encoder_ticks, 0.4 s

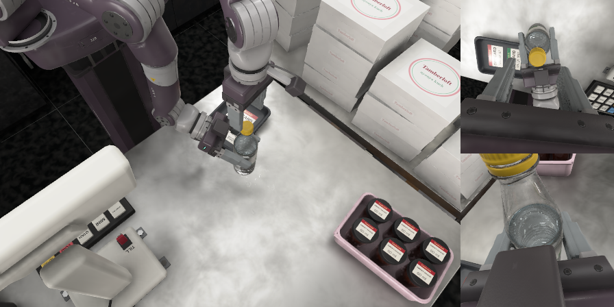R joints -22 61 38 84 0 -72 0, 535 5 116, 86 35 -38, 38 -92 0, 63. L joints -22 46 7 75 0 52 -155, 522 1 274, 0 0 -100, 5 -100 0, 60. Torso joints 906. Camera 759 -304 811, -33 35 -88, 74 67 -1
1793,2747,2485,3009,2050,1227,2044,63,1794,2570,2125,2906,2047,2637,287,60,906

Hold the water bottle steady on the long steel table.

1792,2745,2485,3011,2051,1227,2044,54,1795,2572,2124,2904,2048,2640,287,60,906
